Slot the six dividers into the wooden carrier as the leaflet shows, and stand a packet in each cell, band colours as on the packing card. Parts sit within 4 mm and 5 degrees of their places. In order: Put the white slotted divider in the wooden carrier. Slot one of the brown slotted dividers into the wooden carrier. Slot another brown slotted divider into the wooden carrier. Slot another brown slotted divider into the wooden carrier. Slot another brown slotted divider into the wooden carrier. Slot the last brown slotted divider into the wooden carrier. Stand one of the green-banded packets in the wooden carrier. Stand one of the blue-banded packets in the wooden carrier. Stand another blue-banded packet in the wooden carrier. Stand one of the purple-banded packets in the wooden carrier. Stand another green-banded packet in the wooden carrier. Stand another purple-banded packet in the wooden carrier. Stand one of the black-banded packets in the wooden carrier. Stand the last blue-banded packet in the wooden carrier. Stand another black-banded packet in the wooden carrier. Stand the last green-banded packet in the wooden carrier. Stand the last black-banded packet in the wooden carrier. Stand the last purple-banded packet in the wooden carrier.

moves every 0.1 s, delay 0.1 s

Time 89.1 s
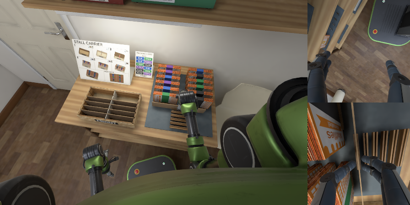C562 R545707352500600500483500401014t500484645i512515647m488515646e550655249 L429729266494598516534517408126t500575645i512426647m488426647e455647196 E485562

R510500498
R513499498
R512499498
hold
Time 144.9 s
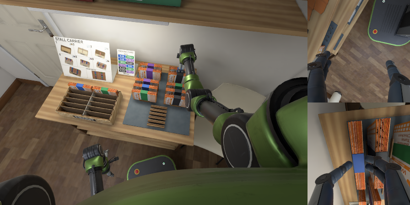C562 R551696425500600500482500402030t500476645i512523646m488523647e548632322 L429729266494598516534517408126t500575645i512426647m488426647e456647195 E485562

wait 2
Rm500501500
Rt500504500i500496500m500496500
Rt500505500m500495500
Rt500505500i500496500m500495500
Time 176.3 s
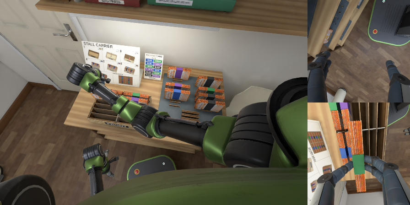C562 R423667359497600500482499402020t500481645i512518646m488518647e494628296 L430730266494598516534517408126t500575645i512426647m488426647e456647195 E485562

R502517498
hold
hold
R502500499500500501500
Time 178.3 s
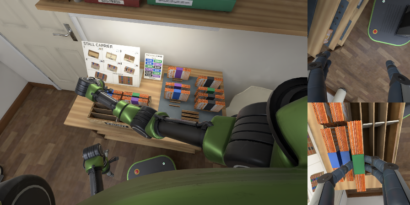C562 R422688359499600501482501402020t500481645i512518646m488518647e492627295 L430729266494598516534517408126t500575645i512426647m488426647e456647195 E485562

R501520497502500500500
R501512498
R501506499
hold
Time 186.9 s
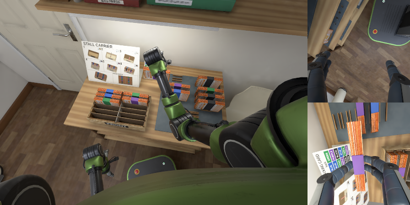C562 R502665394503599517480517403020t500480645i512518646m488518646e531646296 L429729266494598516534517408126t500575645i512426647m488426647e456647195 E485562

R433498463496499502500
R434498462496499501500
R434499463496499501500
R434499462496500501500
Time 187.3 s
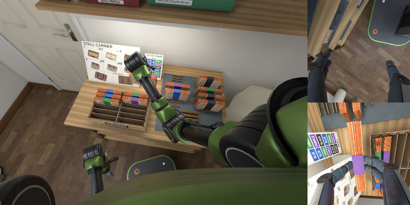C562 R480665383501599513481513403020t500480645i512518646m488518646e524645294 L429729266494598516534517408126t500575645i512426647m488426647e456647195 E485562

R434499463496500501500
R434498462496499502500
R434498463496499502500
R434498462495499502500
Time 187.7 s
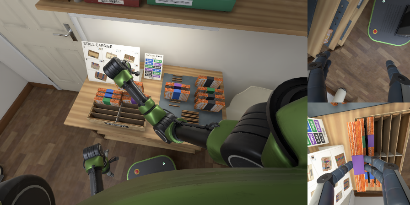C562 R462665373501600509481509402020t500480645i512518646m488518646e514642293 L429729266494598516534517408126t500575645i512426647m488426647e456647195 E485562

R434498463
R436498464496499501500
R441498466496499501500
R448498470
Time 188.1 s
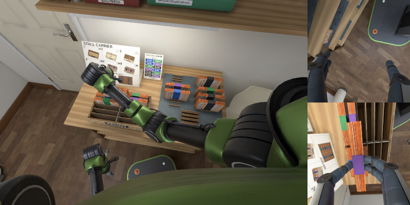C562 R438665360499600504482504402020t500480645i512518646m488518646e502636293 L429729266494598516534517408126t500575645i512426647m488426647e456647195 E485562

R459503475497500502500
R472510481498500504500
R486518488499500505500
R496522493500500505500
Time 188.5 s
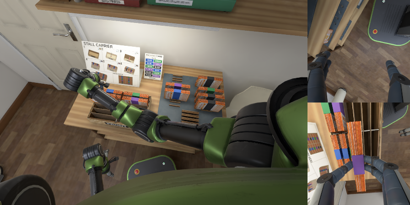C562 R423667352498600500482500402020t500480645i512518646m488518646e494630292 L430730266494598516534517408126t500575645i512426647m488426647e456647196 E485562

R502520496501500504500
R503513498
R502506499500500502500
hold
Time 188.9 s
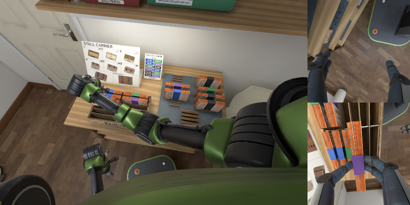C562 R421673350493600501482500402020t500480645i512518646m488518646e496632290 L430729266494598516534517408126t500575645i512426647m488426647e456647195 E485562

hold
hold
R502499499
hold
hold
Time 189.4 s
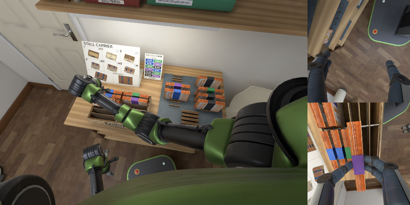C562 R421674350492600500482499402020t500480645i512518646m488518646e496633290 L430729266494598516534517408126t500575645i512426647m488426647e456647195 E485562

R503498499
hold
hold
R502499499
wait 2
R501505500
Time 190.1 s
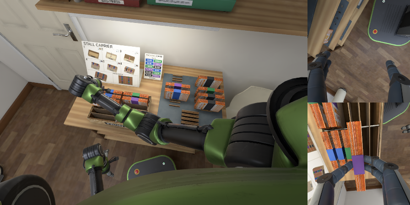C562 R422674350492600500482499402020t500480645i512518646m488518646e497633290 L430729266494598516534517408126t500575645i512426647m488426647e456647195 E485562

R500510500501500501500
R501514500
R502514500
R504513499500499501500
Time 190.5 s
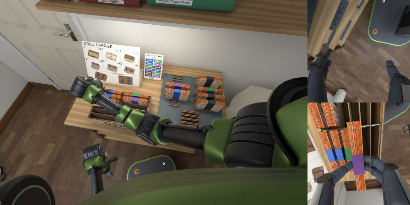C562 R422676350492600501482500402020t500480645i512518646m488518646e497633290 L430729266494598516534517408126t500575645i512426647m488426647e456647195 E485562

R505512499
R501513499500500498500
R497516499500500496500
R494521498501500494500
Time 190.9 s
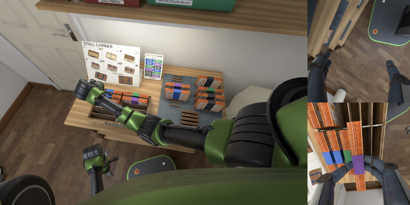C562 R422681350492600501483499402020t500480645i512518646m488518646e498634289 L430729266494598516534517408126t500575645i512426647m488426647e456647195 E485562

R493525497502500494500
R495527496504500495500
R497527496504500497500i500492497
R500524496
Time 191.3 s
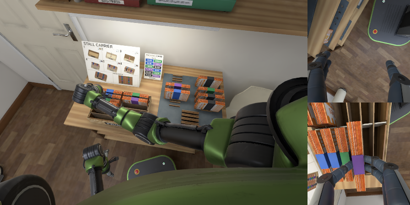C562 R420689350498600502483502402020t500480645i512518646m488518646e494631290 L430730266494598516534517408126t500575645i512426647m488426647e456647195 E485562

R502520498
R502513499
hold
hold
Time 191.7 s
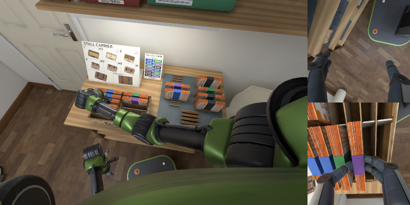C562 R420696349500600505483505402020t500480645i512518646m488518646e493631289 L430729266494598516534517408126t500575645i512426647m488426647e456647195 E485562

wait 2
Rt500504499i500496499m500495499
R501499499t500500501i500500501m500500501
R501498499t500499500i500502500m500502500
R501497499t500498500i500503500m500503500
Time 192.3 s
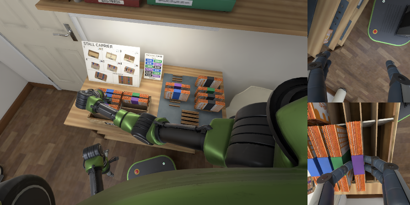C562 R420697349500600505483505402021t500480645i512518646m488518647e493631289 L429729266494598516534517408126t500575645i512426647m488426647e456647196 E485562

R501493499t500498499
R501487499
R503477500
R508470500
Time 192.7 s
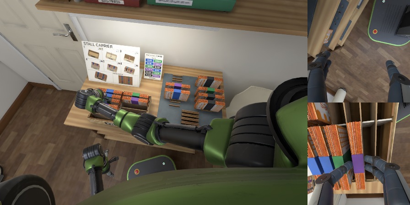C562 R420695349500600505483505402026t500477645i512521646m488521647e493631289 L430729266494598516534517408126t500575645i512426647m488426647e456647196 E485562

R522472502i500501500m500502500
R538480504t500500501i500502500
R553488506t500499501
R562494507499500500500
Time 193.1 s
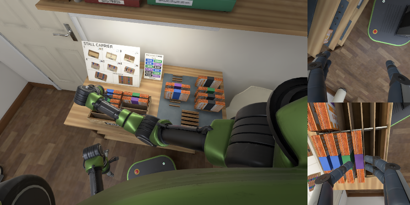C562 R425687350499600505483505402028t500477645i512521646m488522647e498635288 L430730266494598516534517408126t500575645i512426647m488426647e456647196 E485562

R568497507
R571499507
R573500507499500499500
R574500507
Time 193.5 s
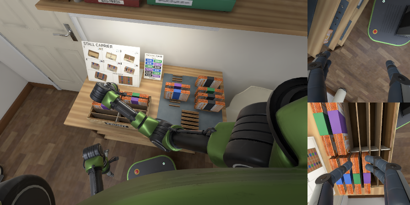C562 R445685352499600504483504402029t500476645i512523646m488523647e513644284 L429729266494598516534517408126t500575645i512426647m488426647e456647196 E485562

R575499508
R574499508
R574499508499500500500
R574500508
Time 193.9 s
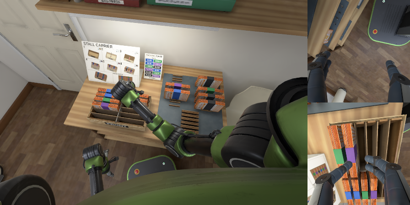C562 R468685355499600503483503402029t500476645i512523646m488523647e528651279 L429729266494598516534517408126t500575645i512426647m488426647e456647196 E485562

R574500508
R574500507499500499500
R573499507
R573499507
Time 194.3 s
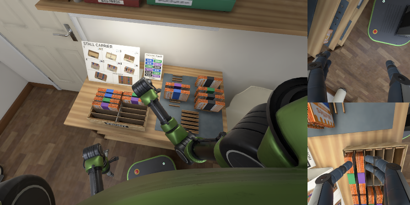C562 R492686357499600502483502401029t500476645i512523646m488523647e539654273 L429729266494598516534517408126t500575645i512426647m488426647e456647196 E485562

R573499508
R574500507
R573500507500500499500
R571499507499500499500
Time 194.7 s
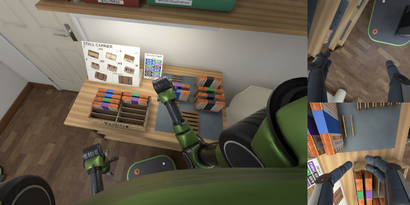C562 R512685360499600501483501401029t500476645i512523646m488523647e546655267 L429729266494598516534517408126t500575645i512426647m488426647e456647196 E485562

R566499507
R558499506
R548500505
R538499503
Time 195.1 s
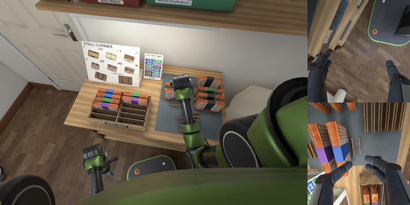C562 R536685362499600500483500401029t500476645i512523646m488523647e548655264 L429729266494598516534517408126t500575645i512426647m488426647e455647196 E485562

R525499502
R513499500
hold
hold
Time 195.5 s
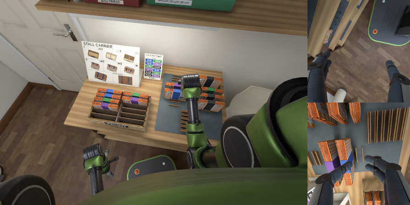C562 R546685363500600500483500401029t500476645i512523646m488523647e548655264 L429729266494598516534517408126t500575645i512426647m488426647e455647196 E485562

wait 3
R499500499
R498500500
hold
hold
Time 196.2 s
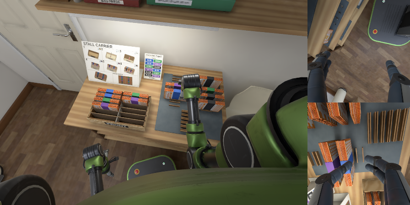C562 R546686363500600500483500401029t500476645i512523646m488523647e549655263 L429729266494598516534517408126t500575645i512426647m488426647e455647196 E485562

hold
R500499499
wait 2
B498497500
B494488500
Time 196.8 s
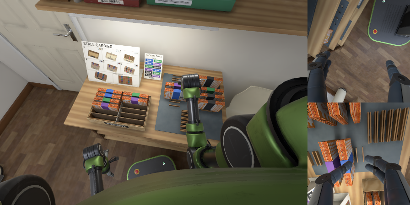C562 R546685363500600500483500401029t500476645i512523646m488523647e549655264 L429729266494598516534517408126t500575645i512426647m488426647e455647196 E485562

B488475500
B482462501
B478453501
B475448501
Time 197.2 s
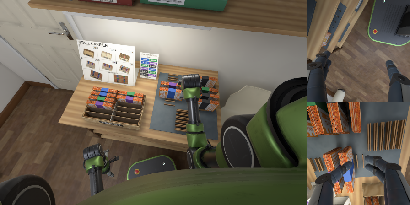C562 R547685363501600500483500401029t500476645i512523646m488523647e548655263 L431730266494599516534517408126t500575645i512426647m488426647e455647196 E485562

B474447500
B476449500
B480456501
B484466501
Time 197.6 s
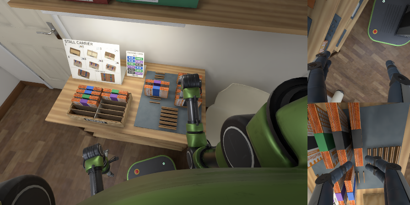C562 R545686364500600500483500401029t500476645i512523646m488523647e547655264 L428729266493598516534518408126t500575645i512426647m488426647e454647196 E485562

B489478500
hold
hold
hold
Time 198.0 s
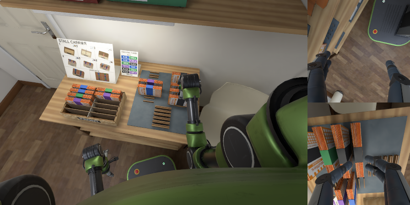C562 R544685364500600501483500401029t500476645i512523646m488523647e546655264 L428729266493598516534518408126t500575645i512426647m488426647e454647196 E485562

hold
hold
hold
hold
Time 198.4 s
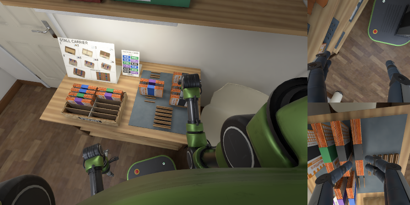C562 R546685363500600500483500401029t500476645i512523646m488523647e549655263 L430730266494598516534517408126t500575645i512426647m488426647e456647196 E485562

hold
hold
hold
R504506499
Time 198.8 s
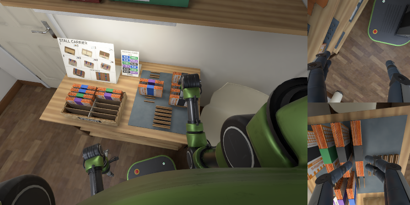C562 R546685363500600500483500401029t500476645i512523646m488523647e549655264 L429729266494598516534517408126t500575645i512426647m488426647e455647196 E485562

R508512498
R510519498
R509522498500501500500
R506523499
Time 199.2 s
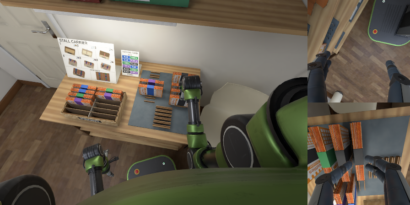C562 R548690363500600500483500401029t500476645i512523646m488523647e549655263 L429729266494598516534517408126t500575645i512426647m488426647e455647196 E485562

R503522499
R501515499
hold
R500503499
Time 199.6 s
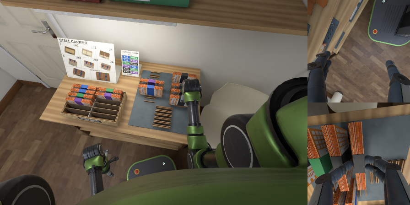C562 R549696363500600500482500402029t500476645i512523646m488523647e549655261 L429729266494598516534517408126t500575645i512426647m488426647e456647196 E485562

hold
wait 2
Rt500504500i500496500m500496500
Rt500505500m500495500
Ri500496500m500495500
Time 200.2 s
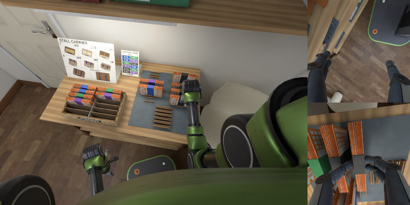C562 R549696363500600500482500402028t500477645i512522646m488522647e549655261 L429729266494598516534517408126t500575645i512426647m488426647e455647196 E485562

Rt500505500i500495500m500495500
Rt500502500i500499500m500498500
Rt500506498i500496499m500495498
Rt500509496i500494498m500492497
Rt500511495i500492497m500491496
R500498499t500511496i500491497m500490497
R500491499
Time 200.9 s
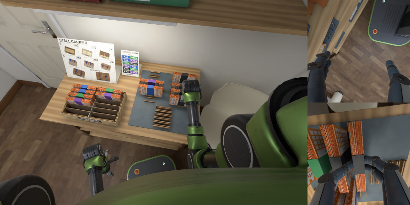C562 R549697363500600500482500402020t500481645i512519647m488519647e549655261 L429729266494598516534517408126t500575645i512426647m488426647e455647196 E485562

R500482499
R500472499
R500463499
R500452499500501500500
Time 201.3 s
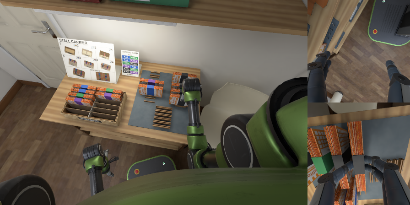C562 R549692363500600500482500402020t500481645i512519646m488519647e549655261 L429729266494598516534517408126t500575645i512426647m488426647e455647196 E485562

R499443499500502500500
R494441499
R486444499500502500500
R471458498
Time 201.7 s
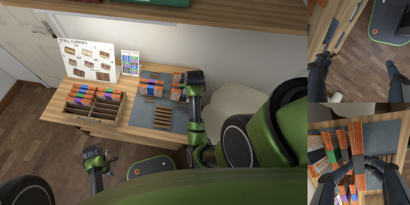C562 R548676363500600501481501402020t500482645i512519646m488519647e548655266 L429729266494598516534517408126t500575645i512426647m488426647e455647196 E485562

R456472498499501500500
R443486497
R434493497
R429497497
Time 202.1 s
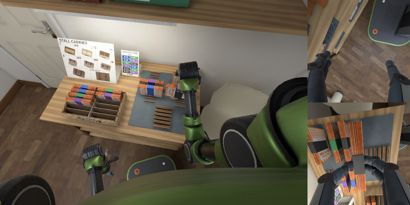C562 R537666363500600500480500402020t500482645i512519646m488519647e546654273 L429729266494598516534517408126t500575645i512426647m488426647e455647196 E485562

R426498497
R426499496500499500500
R426498496
R426498496
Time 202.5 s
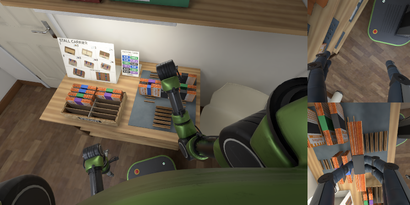C562 R514665363501600500480500402020t500482645i512519646m488519647e541653278 L429729266494598516534517408126t500575645i512426647m488426647e456647196 E485562

R425498496
R425499496500499500500
R426499496
R426499496
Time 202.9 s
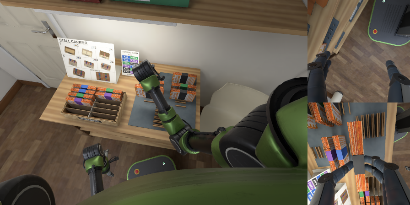C562 R490665362501600500480500402020t500482645i512519646m488519647e531650284 L429729266494598516534517408126t500575645i512426647m488426647e456647196 E485562

R426498497
R426498497500500500500
R426498497
R426498497500499500500
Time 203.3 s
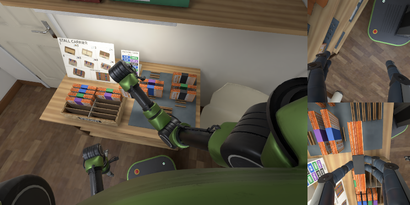C562 R467665361502600499481500402020t500482645i512519646m488519647e518645290 L429729266494598516534517408126t500575645i512426647m488426647e456647195 E485562

R426498496
R427498496
R430498496
R437498497
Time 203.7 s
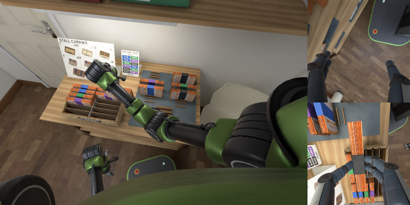C562 R446665361503600499481500402020t500482645i512519646m488519647e504636294 L429729266494598516534517408126t500575645i512426647m488426647e456647195 E485562

R446499497500499500500
R459506498500499499500
R471514499499500498500
R482521499499500497500
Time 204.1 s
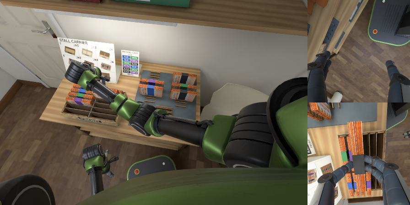C562 R424666361504600499482500402020t500482645i512519646m488519647e491624297 L430730266494598516534517408126t500575645i512426647m488426647e456647195 E485562

R490522499499500497500
R496516499500500498500
hold
hold
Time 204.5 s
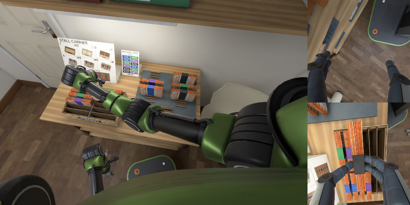C562 R419673361507600498482499402020t500482645i512519646m488519647e486618299 L430729266494598516534517408126t500575645i512426647m488426647e456647195 E485562

hold
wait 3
R502499500
R503499500
hold
